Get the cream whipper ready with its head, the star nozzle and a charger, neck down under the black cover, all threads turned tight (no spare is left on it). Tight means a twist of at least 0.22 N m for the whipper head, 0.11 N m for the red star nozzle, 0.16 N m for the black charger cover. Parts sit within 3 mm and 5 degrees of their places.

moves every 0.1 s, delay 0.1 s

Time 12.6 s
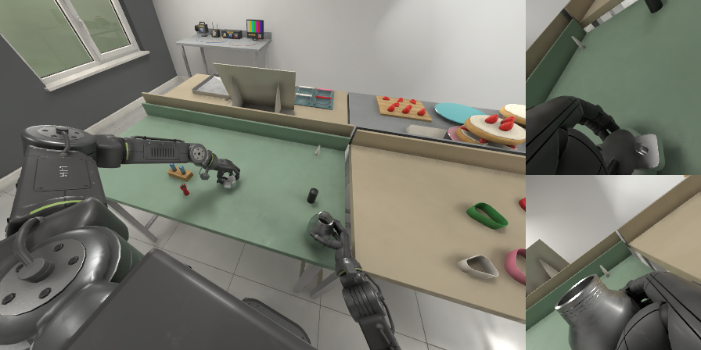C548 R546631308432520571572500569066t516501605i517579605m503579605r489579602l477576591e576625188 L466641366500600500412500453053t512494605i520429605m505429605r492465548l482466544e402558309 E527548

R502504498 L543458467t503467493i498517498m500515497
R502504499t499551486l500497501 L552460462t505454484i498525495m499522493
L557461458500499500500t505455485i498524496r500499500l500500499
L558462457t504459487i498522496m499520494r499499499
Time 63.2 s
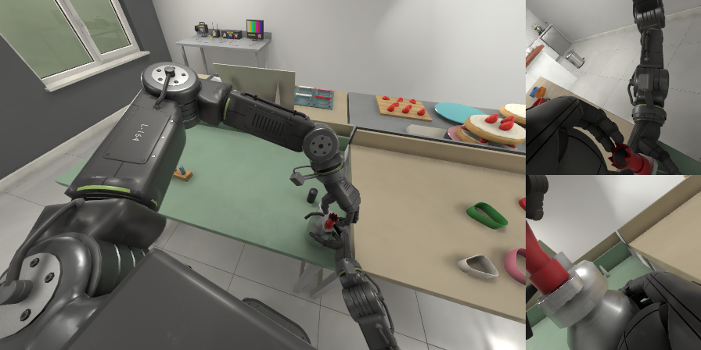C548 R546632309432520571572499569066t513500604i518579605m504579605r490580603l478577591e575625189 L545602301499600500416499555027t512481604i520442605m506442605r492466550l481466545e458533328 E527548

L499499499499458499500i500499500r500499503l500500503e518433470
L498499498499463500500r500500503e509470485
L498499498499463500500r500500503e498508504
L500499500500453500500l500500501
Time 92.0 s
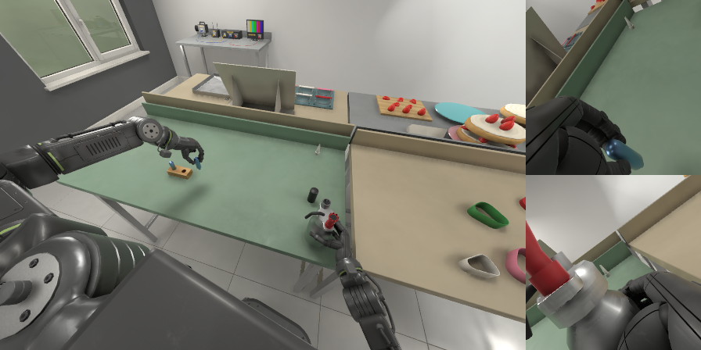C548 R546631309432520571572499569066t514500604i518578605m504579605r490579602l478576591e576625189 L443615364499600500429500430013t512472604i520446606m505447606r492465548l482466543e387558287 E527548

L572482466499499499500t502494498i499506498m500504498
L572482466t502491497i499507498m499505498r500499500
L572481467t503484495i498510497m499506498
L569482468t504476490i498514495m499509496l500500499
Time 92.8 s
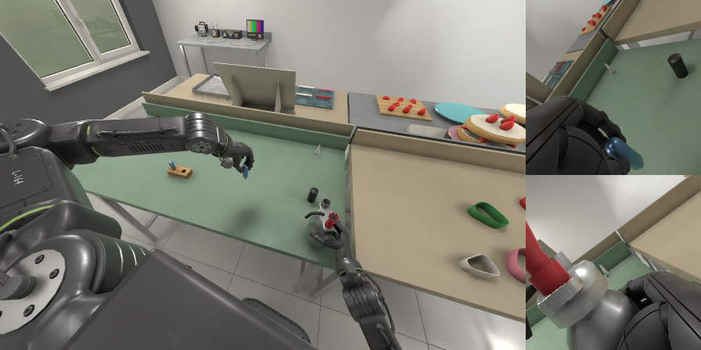C548 R546631309432520571572499569066t514500604i518578605m504579605r490579602l478576591e576625189 L491602342500600500430500429006t513469603i521446606m504455603r492464548l481465543e402552309 E527548

L571481467t501491497i498510497m501498501r499499499e561478546
L569482468500499500500t501495499i498509497m500497501e568475542
L567483468t500497499i498508497m500497501e572476535
L567482468t500499499i498506498m500496501r500501501l501501501e576477528
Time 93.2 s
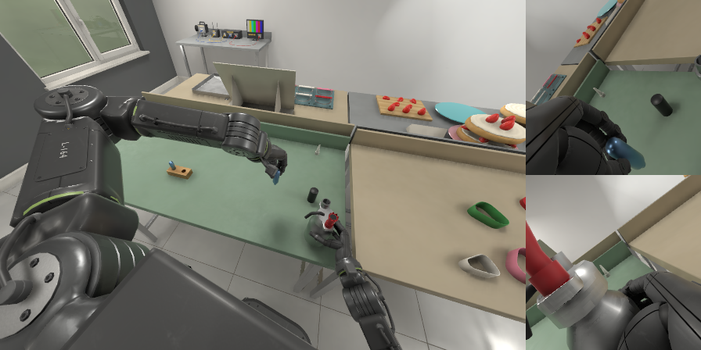C548 R546631309432520571572499569066t513500604i518578605m504579605r490579602l478576591e576625189 L515597331500600500430500428009t513471604i521446606m505452604r491463547l481464543e424544324 E527548

L568482467t501499500i498505499r500501502l501501502e579473519
L567483468t501496499i499506498m500499500e578468510
L562487470t502491498i499507498m500503499e575462499
L547496477500499499500t503484495i499509497m500506498e558468494
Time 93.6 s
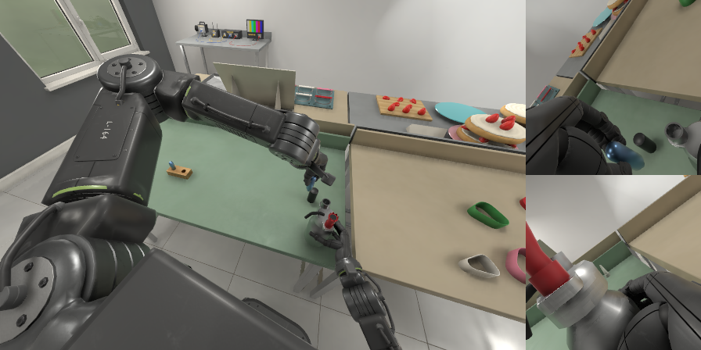C548 R546631309432520571572499569066t514500604i518578605m504579605r490579602l478576591e576625189 L538591320499600500431500428011t512473604i520448605m505450604r491464549l482466544e451534329 E527548

L531505485t503485495r500500499l500500499e539482494
L515511492t502487496e520497498
L505512497t502490497i498508498m500502499r500499498e508504501
L500508499t502492498i498507498m500501500
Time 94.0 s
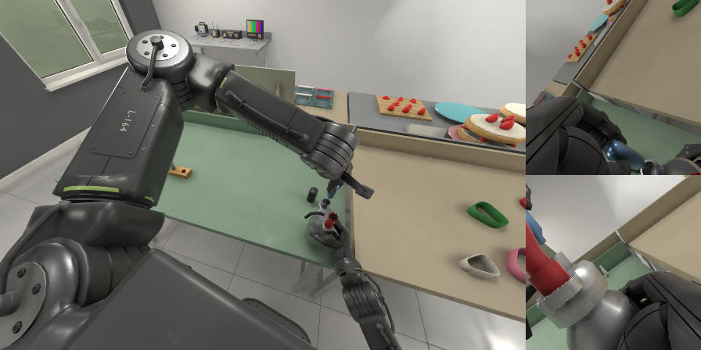C548 R546631309432520571572499569066t514500604i518578605m504579605r490579602l478576591e576625189 L546593316500600500431500427009t513472604i520447605m505452604r491464548l482466544e462530328 E527548

L499504500t502494498i499506498m500500501
Lt501495499i499505499
Lt501497499m500499500r500501501l501500501
Lt501497499i499504499r500501502l501500502
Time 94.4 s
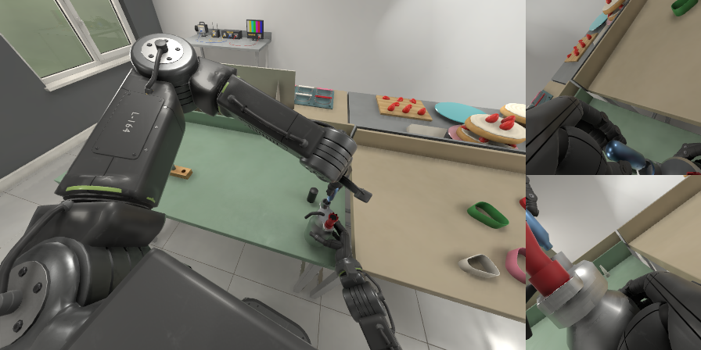C548 R546631309432520571572499569066t514500604i518578605m504579605r490579602l478576591e576625189 L546594316500600500431500427011t513472604i520447606m505451605r491464547l482466543e462530328 E527548

Lt501498500m500498500r500501503l501501502
Li500503499r500501503l500501502
L499500500t501497499i500503499l500501502
Lt501496499
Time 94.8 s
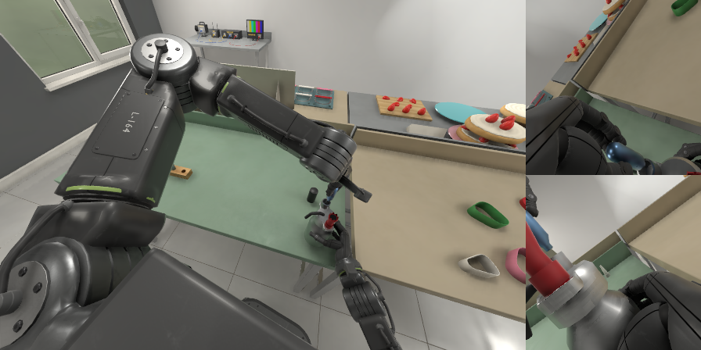C548 R546631309432520571572499569066t514500604i518578605m504579605r490579602l478576591e576625189 L546594317500600500431500427013t513473605i520447606m505450605r492465551l482467546e462530328 E527548

L498500500t501497499r500500501
Lt501496499i499504499m500501500
Lt501493498i499505498m500502499
Lr500500498l500499499
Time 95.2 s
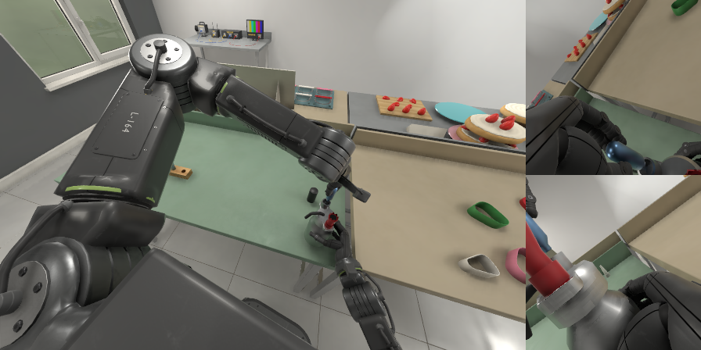C548 R546631309432520571572499569066t514500604i518578605m504579605r490579602l478576591e576625189 L546594317500600500431500427012t513473604i520447605m505450605r492465552l482467547e461530328 E527548

Lm500502499
Lt502491497i499507498m500502499l501499498
L500501499t502488496i498508498m500504499r500499498
L499503499t502487496i498509498l500499498
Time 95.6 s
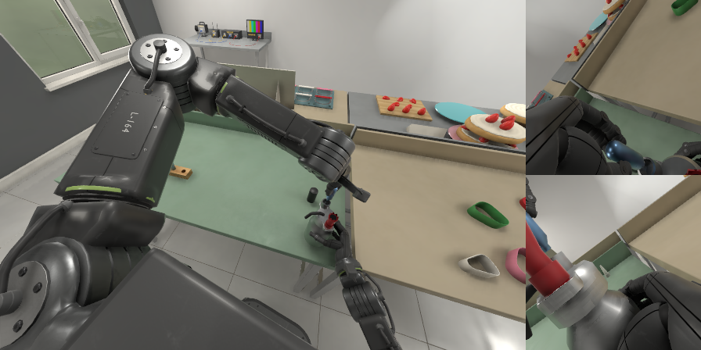C548 R546631309432520571572499569066t514500604i518578605m504579605r490579602l478576591e576625189 L546594317500600500431500427010t513472604i520447605m505451604r492465549l482466545e461530328 E527548

L499505499r500499498
L499508499t502489497i499508498l500500498
L499512500t502492498i499507498m500501499l500500499
L499515500t501495498i499506498m500500499
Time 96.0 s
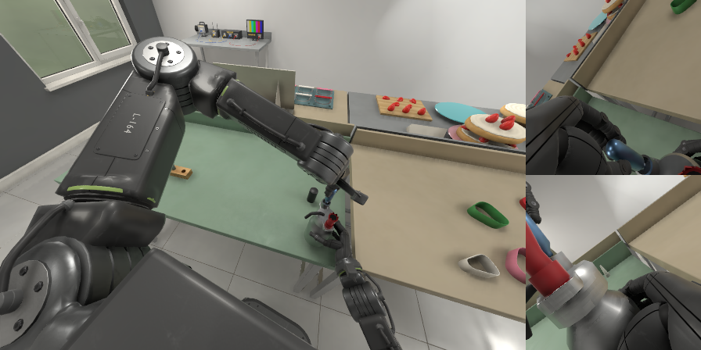C548 R546631309432520571572499569066t514500604i518578605m504579605r490579602l478576591e576625189 L545597316500600500431500427010t513471604i520447606m505452604r492464548l482465543e462532328 E527548

L500514500t501496499i499505498m500499500l500500501
L500510499t500498499i500503499
Lt500499500i500500501m500501500l501500500
Lt500501500i500499500m500499500l500500499
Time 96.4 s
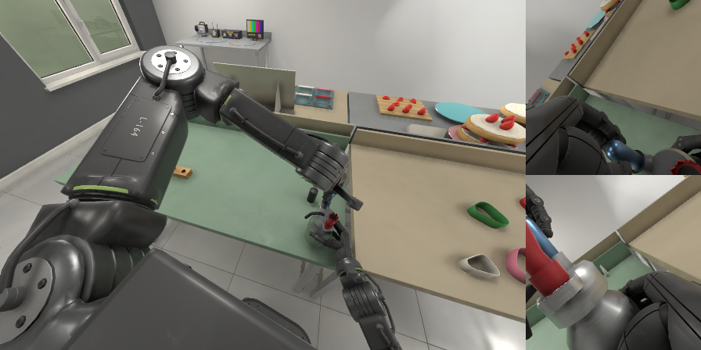C548 R546631309432520571572499569066t514500604i518578605m504579605r490579602l478576591e576625189 L545601316500600500431500427012t513473604i520446606m505451604r492464548l482465544e462535329 E527548

Li500498500
L500499500t500502500i500498499m500498500
Lt500502500i500497500m500497500
Lt500507500i500494500m500491501r500500501l501501503
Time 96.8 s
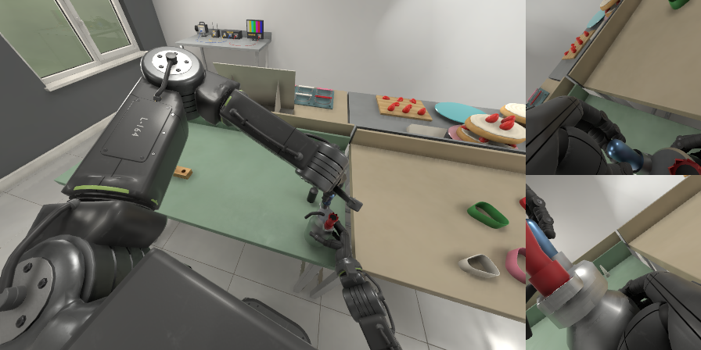C548 R546631309432520571572499569066t514500604i518578605m504579605r490579602l478576591e576625189 L545601317500600500431500427016t513475604i520444606m505449604r492464548l481465543e462534329 E527548

Lt500507500i500496500r500503503
Lm500494501r500502505l501502503
Lm500497500r500501503l500501504
L499497499r500500502
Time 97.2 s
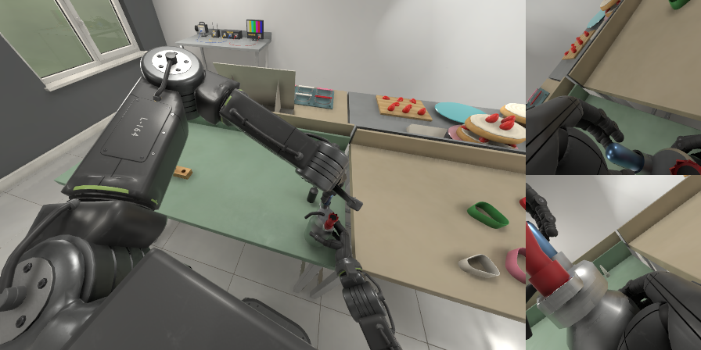C548 R546631309432520571572499569066t514500604i518578605m504579605r490579602l478576591e576625189 L545601317500600500431500427028t513481604i520440606m505441605r492466552l482467547e462534329 E527548

L499491499r500500502l500500503
L499482503500501500500t500505500i500496500m500495500
L497473509500503500500t500508500i500492500m500492500r500500502e486484496
L494473520500507500500r500500502
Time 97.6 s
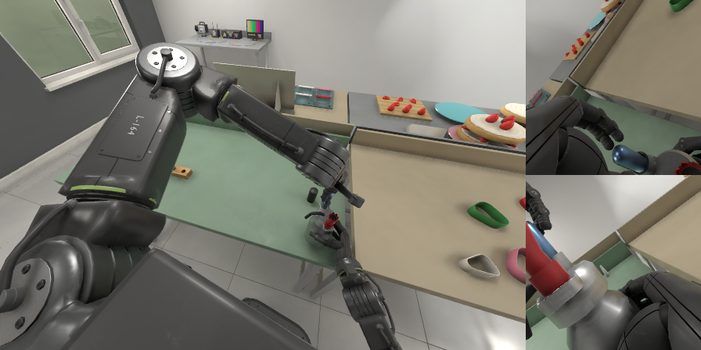C548 R546631309432520571572499569066t514500604i518578605m504579605r490579602l478576591e576625189 L545596318500600500430500428036t513485604i520436606m505436605r492466554l482467550e460532328 E527548

L490481533500511500500
L488501543500516500500
L490523546500519500500
L494544541500521500500
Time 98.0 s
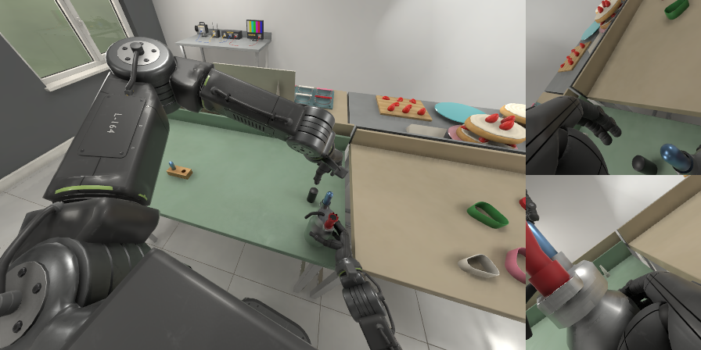C548 R546631309432520571572499569066t514500604i518578605m504579605r490579602l478576591e576625189 L542594330500600500419500441044t512489604i520432606m505432605r492466555l482467550e450534329 E527548

L500556534500521500500e496533507
L508560529501521500500e509533507
L516558528501521500500e522531506
L521549526501519499500e526527504
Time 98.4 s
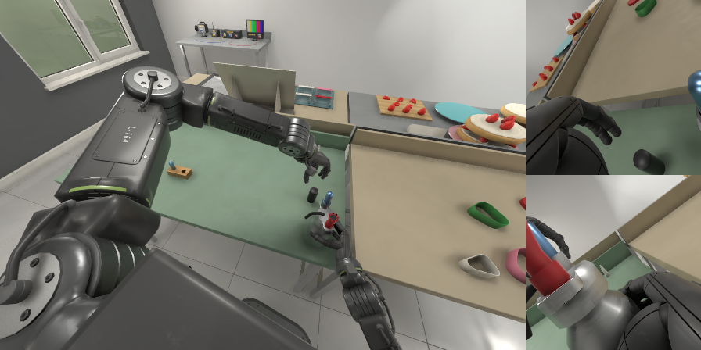C548 R546631309432520571572499569066t513500604i518578605m504579605r490579602l478576591e576625189 L543614342499600499407499463045t512489604i520432606m505432605r492466555l482467550e451545331 E527548

L520535521500514499500
L515520513500508499500
L509508506
hold
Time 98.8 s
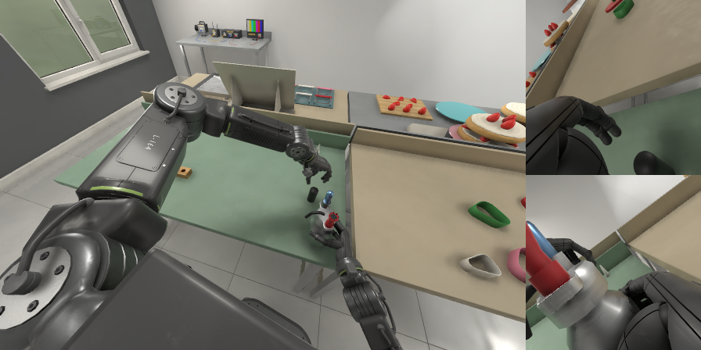C548 R546630308432520571572499569066t513500604i518578605m504579605r490579602l478576591e576625189 L549622348500600499403500475045t513489604i520432606m505432605r492466555l482467550e458550332 E527548

L501500499501501500500
hold
hold
hold
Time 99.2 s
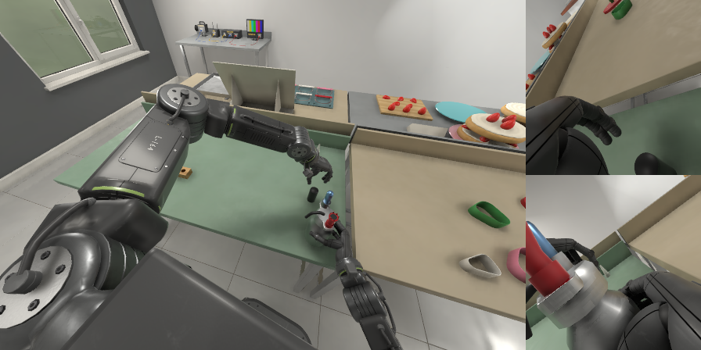C548 R546630309432520571572499569066t513500604i518578605m504579605r490579602l478576591e576625189 L549622348500600500403500476045t513489604i520432606m505432605r492466555l482467550e458550332 E527548

L499504498
L499510497
L498521496
L499529497
L499532498
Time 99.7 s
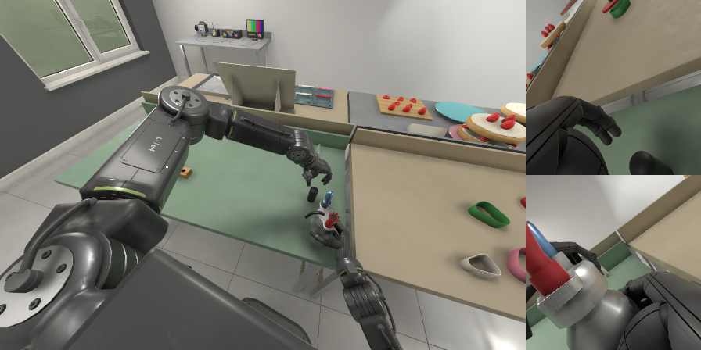C548 R546630309432520571572499569066t513500604i518578605m504579605r490579602l478576591e576625189 L549627347500600500403500476045t513489604i520432606m505432605r492466555l482467550e459553332 E527548

L500529498t500496500i500503500m500503500
L499521499t500494500i500508500m500508500
L500513499i500506500e503504499
Lt500496500i500506500
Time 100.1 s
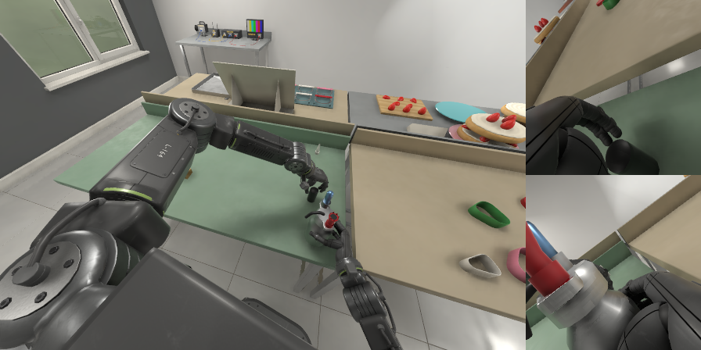C548 R546630309432520571572499569066t513500604i518578605m504579605r490579602l478576591e576625189 L548636346500600500403500476036t513485604i520437606m505437605r492466555l482467550e460558331 E527548

L500502500t500496500i500505500m500504500
hold
Lt500499500m500500501
Lt501486497i499508498m500506498r500500499
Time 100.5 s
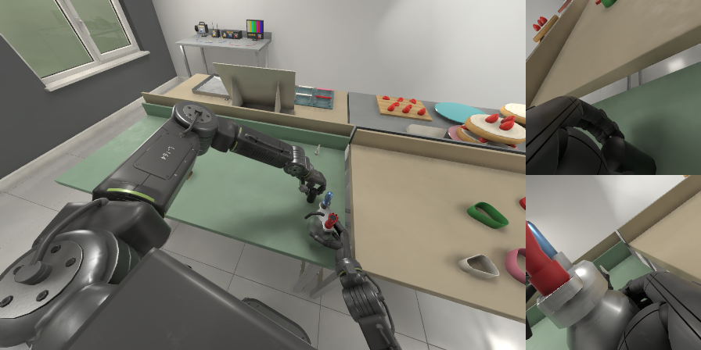C548 R546631309432520571572499569066t513500604i518578605m504579605r490579602l478576591e575625189 L548638347500600500403500476028t513482604i520441606m505441605r492466555l482467550e461559332 E527548

Lt503473491i498514495m499512495r500500498l501500498
L500498499t503473490i498514495m499513494r500500497
L500494499t502483495i498509497m500508497
L499484499500498500500t501487497i498508498m501506498r500500498l501500498
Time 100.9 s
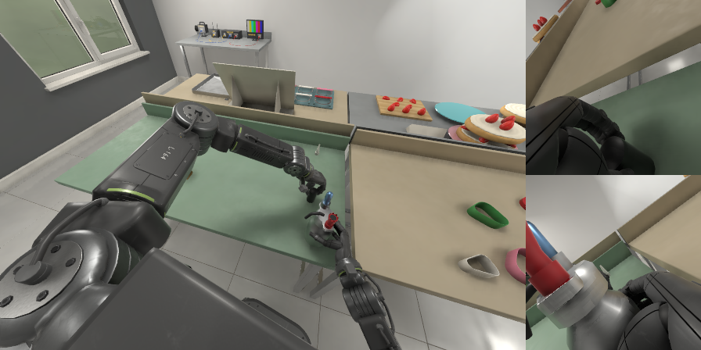C548 R546631309432520571572499569066t514500604i518578605m504579605r490579602l478576591e575625189 L548638346500600500403500476024t513479604i521443605m504443604r492466553l482467548e461559331 E527548

L497473497500496500500t501488497m501505498r500500498
L490463491500489500500t501489498i499506499m500504499r500500498l500500498
L483456484500480500500t501491498r500500498l500500498
L480447479500467500500t501489498r500500498
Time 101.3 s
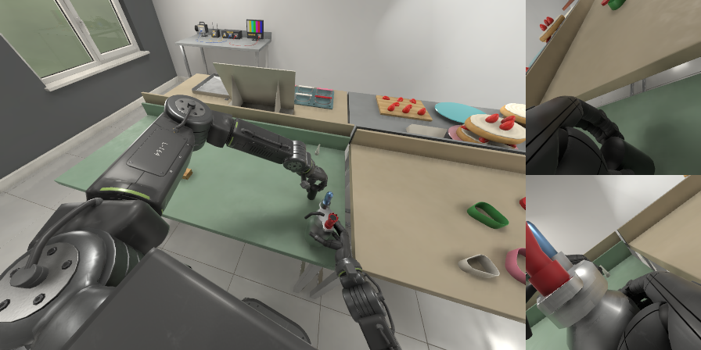C548 R546631309432520571572499569066t514500604i518578605m504579605r490579602l478576591e575625189 L547629345500600500405500469026t513481604i520442605m505442605r492467551l483467546e455553332 E527548

L481439477500457500500t501488497r500500498l500499498e485471497
L487432480500452500500t501487497i499507498m500505498r500499498
L493430482500451500500t501485497i499509498m500507498e515459494
L498429484500452500500i499510498m500508498l500499499e528443488
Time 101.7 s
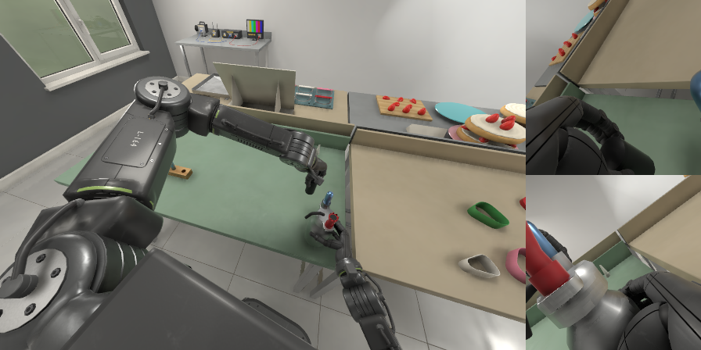C548 R546630309432520571572499569066t514500604i518578605m504579605r490579602l478576591e576625189 L541607338501600500431500428026t512480604i520443605m505442605r492466548l482466544e453541331 E527548

L500429483500453501500t501484496r499499499e538425477
L502433478500452501500t501485496i499509498m500507498e546415463
L505441471500450502500t501489497i499506498m500505498e553414447
L510460462500452501500t501492498i499505499m500503499r500499499l500499500e560426437
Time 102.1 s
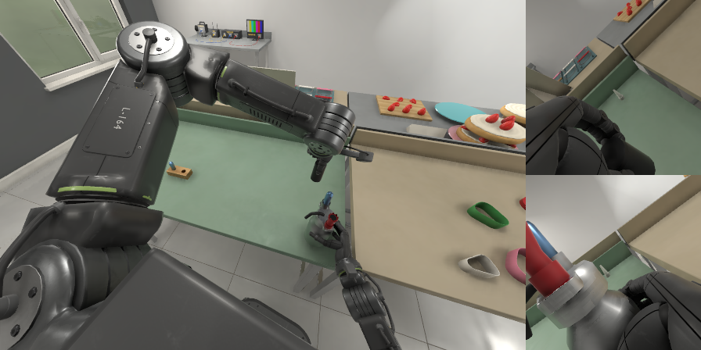C548 R546631309432520571572499569066t514500604i518578605m504579605r490579602l478576591e576625189 L541584332501600500481500402025t512481604i520443606m505442605r491465547l482465543e466515320 E527548

L514479458500458501500t501494499i499504499r500499500e562443434
Rt497550487i499469497r499492500l501498501 L513499462500468501500r500499501l500500501e553466446
L510510473500479501500t502491499i499505499e540487466
L505514485500489501500t502490498e524500485
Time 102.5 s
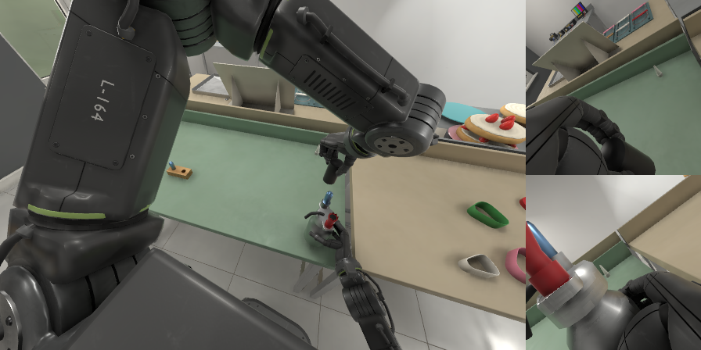C548 R546631309432520571572499569066t513500604i518578605m504579605r490579602l478576591e575625190 L545578319501600500528500404026t512482604i520443606m505442605r491464548l482465543e485501302 E527548

L501513494r500500499l500500499e512504496
Lt501493499i499504499e505503500
Lt500495499m500502500r500500501l501500500
Ll501501502
